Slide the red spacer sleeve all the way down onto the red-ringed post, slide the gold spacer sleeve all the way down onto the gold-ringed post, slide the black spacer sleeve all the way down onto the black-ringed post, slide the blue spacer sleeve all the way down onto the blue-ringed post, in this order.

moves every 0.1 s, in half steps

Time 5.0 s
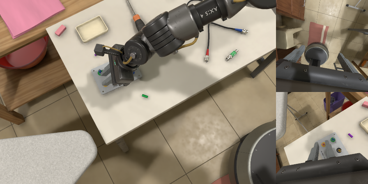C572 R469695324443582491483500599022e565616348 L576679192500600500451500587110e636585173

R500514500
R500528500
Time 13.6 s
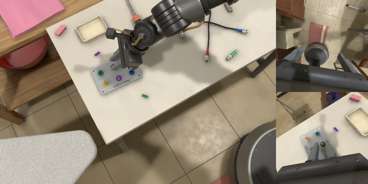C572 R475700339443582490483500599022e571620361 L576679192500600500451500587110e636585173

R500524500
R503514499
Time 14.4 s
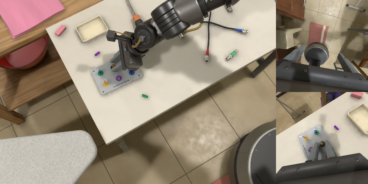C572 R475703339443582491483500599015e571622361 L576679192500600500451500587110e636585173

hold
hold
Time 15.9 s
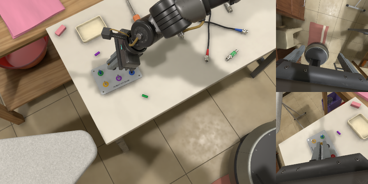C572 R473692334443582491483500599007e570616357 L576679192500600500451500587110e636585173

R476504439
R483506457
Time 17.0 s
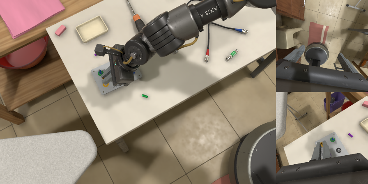C572 R469695324443582491483500599007e565616349 L576679192500600500451500587110e636585173

hold
R500500500
R500502500
R500506500
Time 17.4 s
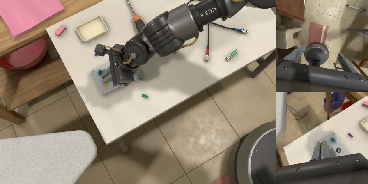C572 R469695324443582490483500599007e565616349 L576679192500600500451500587110e636585173

R500508500
R500506500
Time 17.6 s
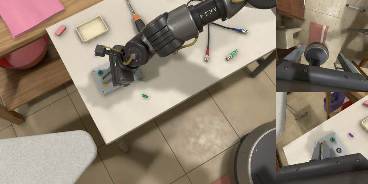C572 R469696324443582490483500599007e564617349 L576679192500600500451500587110e636585173

R500506500
hold
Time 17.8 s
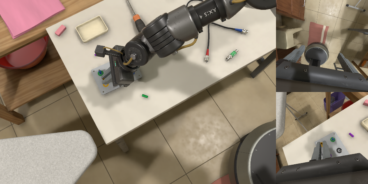C572 R469697324443582490483500599007e564617349 L576679192500600500451500587110e636585173

hold
hold
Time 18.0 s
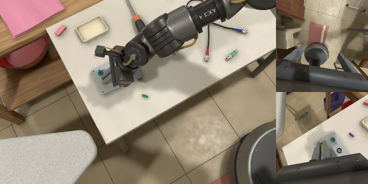C572 R469697324443582490483500599007e564617349 L576679192500600500451500587110e636585173

R501508498
R501518498
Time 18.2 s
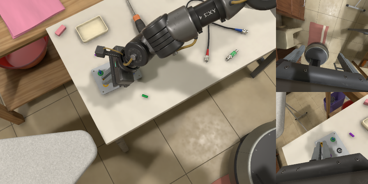C572 R469698324443582491484500599007e564617349 L576679192500600500451500587110e636585173

R502526501
R502528501
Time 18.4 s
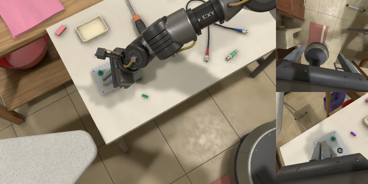C572 R469700324443582491483500599007e564619349 L576679192500600500451500587110e636585173

R500522500
R500516500
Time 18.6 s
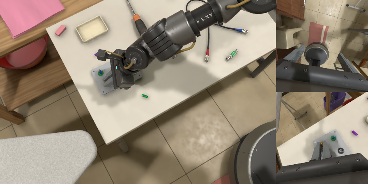C572 R469703324443582491483500599007e563620349 L576679192500600500451500587110e636585173

hold
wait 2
R500500500500500500515
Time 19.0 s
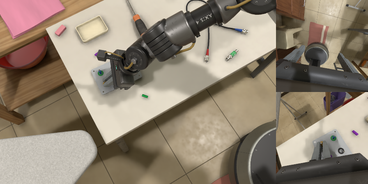C572 R469703324443582490483500599007e563620349 L576679192500600500451500587110e636585173

hold
hold
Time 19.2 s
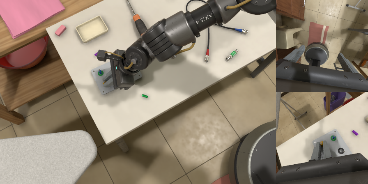C572 R469703324443582491483500599017e563621349 L576679192500600500451500587110e636585173

hold
R501492498
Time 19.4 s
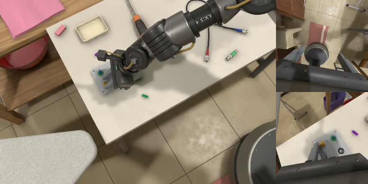C572 R469703324443582490483500599022e563621349 L576679192500600500451500587110e636585173

R501480498
R501466498
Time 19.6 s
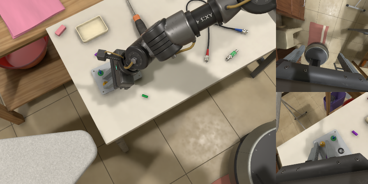C572 R469702324443582490483500599022e563620349 L576679192500600500451500587110e636585173

R500458500
R509460504
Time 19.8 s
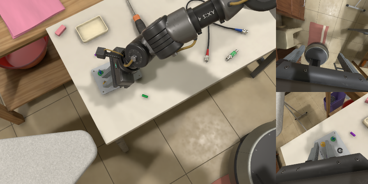C572 R469698324443582490483500599022e564618349 L576679192500600500451500587110e636585173

R522470510
R543484521
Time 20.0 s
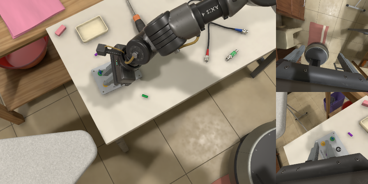C572 R471695325443582491483500599022e566616351 L576679192500600500451500587110e636585173

R566492534
R580498538
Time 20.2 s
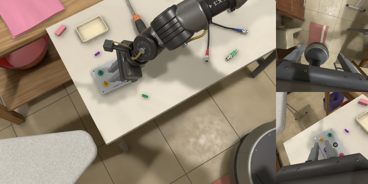C572 R476694328443582491484500599022e570616357 L576679192500600500451500587110e636585173

R580500536e561514578
R563502527e546516557
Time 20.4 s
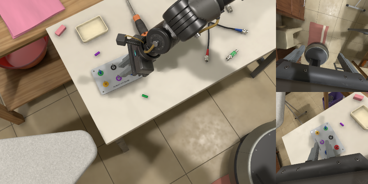C572 R485694332443581490484500599022e577617366 L576679192500600500451500587110e636585173

R543506519
R522508510
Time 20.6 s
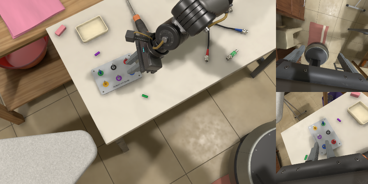C572 R489694334443582490483500599022e580619370 L576679192500600500451500587110e636585173

R509508504
R503508502
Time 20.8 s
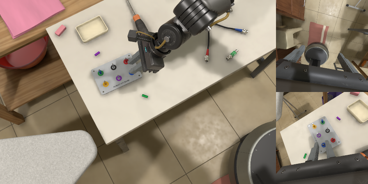C572 R490695334443582490483500599022e581620371 L576679192500600500451500587110e636585173

hold
R500502500
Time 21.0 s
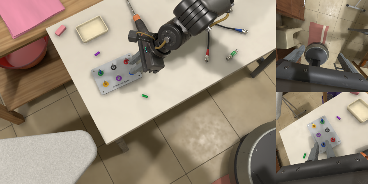C572 R490695335443582491484500599022e581620371 L576679192500600500451500587110e636585173

hold
hold
R500512500
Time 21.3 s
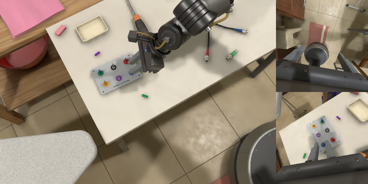C572 R490696335443582491484500599022e581620371 L576679192500600500451500587110e636585173

R500526500
R502534501
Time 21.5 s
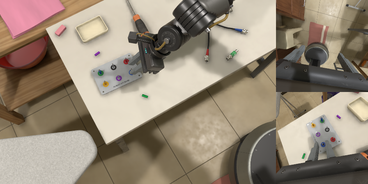C572 R490698335443582491484500599022e580621371 L576679192500600500451500587110e636585173

R500532500
R500524500
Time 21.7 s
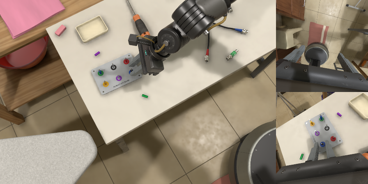C572 R490701335443582491484500599022e580622371 L576679192500600500451500587110e636585173

R500514500
hold
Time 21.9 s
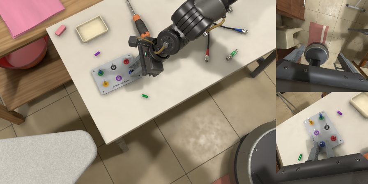C572 R490703335443582491484500599022e579623371 L576679192500600500451500587110e636585173

hold
R500500500500500500478
hold
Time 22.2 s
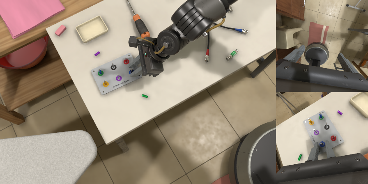C572 R490703335443582491484500599022e579623371 L576679192500600500451500587110e636585173

hold
R501498498
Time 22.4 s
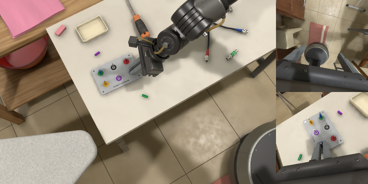C572 R490703335443582491484500599007e579623371 L576679192500600500451500587110e636585173

hold
hold
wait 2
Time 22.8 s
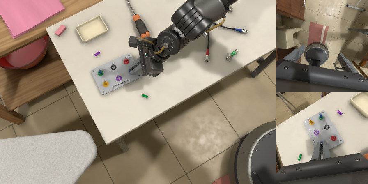C572 R490703335443582491484500599007e579623371 L576679192500600500451500587110e636585173

R500490500
R500480500
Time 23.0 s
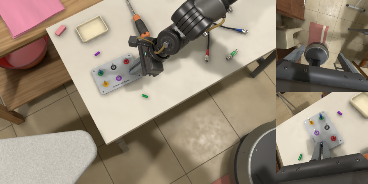C572 R490702335443582491484500599007e580623371 L576679192500600500451500587110e636585173

R500470500
R501464498
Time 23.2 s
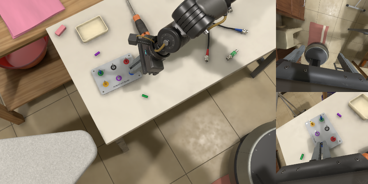C572 R490699335443582491484500599007e580622371 L576679192500600500451500587110e636585173

R501462498
R499466502
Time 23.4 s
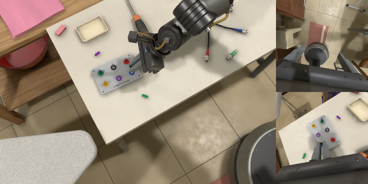C572 R490695335443582491484500599007e581620371 L576679192500600500451500587110e636585173

R485474505
R466484511
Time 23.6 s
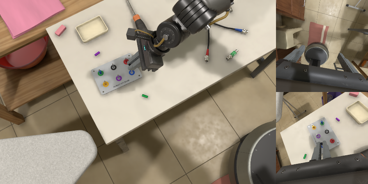C572 R489693335443582491484500599007e581619371 L576679192500600500451500587110e636585173

R441492516
R429498520
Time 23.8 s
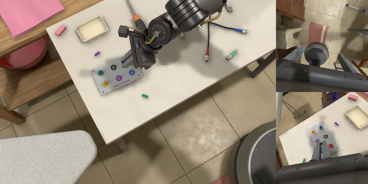C572 R482693337444582491484500599007e578617367 L576679192500600500451500587110e636585173

R439502517
R458506513
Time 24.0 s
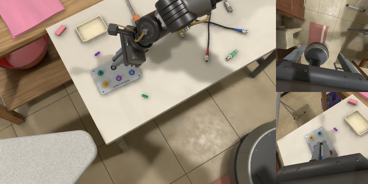C572 R476693339444582491483500599007e574617362 L576679192500600500451500587110e636585173

R480510508
R493510503
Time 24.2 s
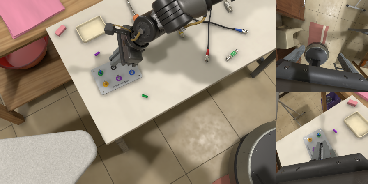C572 R475694339443582491484500599007e572617361 L576679192500600500451500587110e636585173

R500506500
R501504498
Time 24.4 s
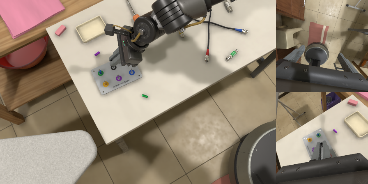C572 R475695339443582491484500599007e572618361 L576679192500600500451500587110e636585173

hold
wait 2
R500502500
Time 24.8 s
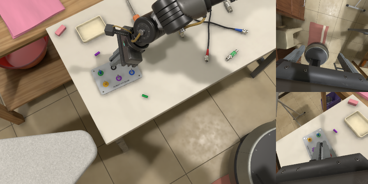C572 R475695339443582491484500599007e572618361 L576679192500600500451500587110e636585173

R500504500
R500506500
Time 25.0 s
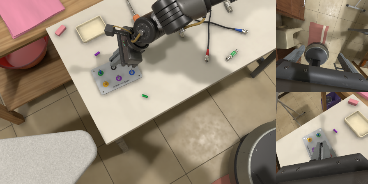C572 R475695339443582491483500599007e572618361 L576679192500600500451500587110e636585173

R502506501
R502506501
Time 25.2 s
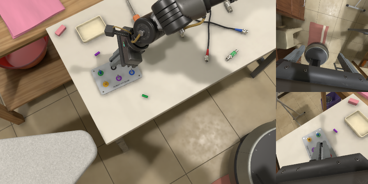C572 R475696339443582491484500599007e572618361 L576679192500600500451500587110e636585173

R500506500
hold
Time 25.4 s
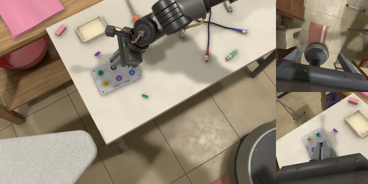C572 R475697339443582491484500599007e572619361 L576679192500600500451500587110e636585173

hold
hold
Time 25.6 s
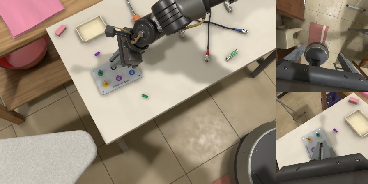C572 R475697339443582491484500599007e572619361 L576679192500600500451500587110e636585173

R500508500
R500518500
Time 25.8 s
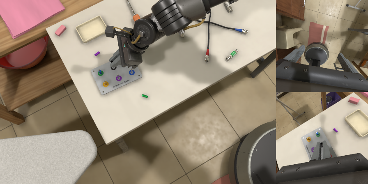C572 R475698339443582491484500599007e572619361 L576679192500600500451500587110e636585173

R500526500
R500528500
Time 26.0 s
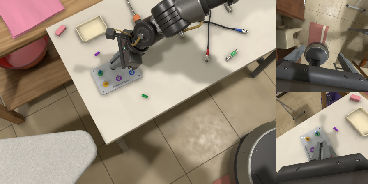C572 R475701339443582491484500599007e571620360 L576679192500600500451500587110e636585173

R502522501
R502516501
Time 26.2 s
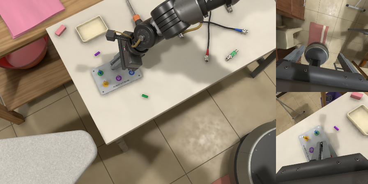C572 R475703339443582491484500599007e571621360 L576679192500600500451500587110e636585173

hold
R501504498
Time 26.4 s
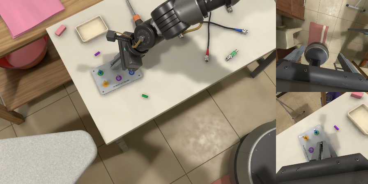C572 R475703339443582491484500599007e570622360 L576679192500600500451500587110e636585173

hold
hold
R500500500500500500515
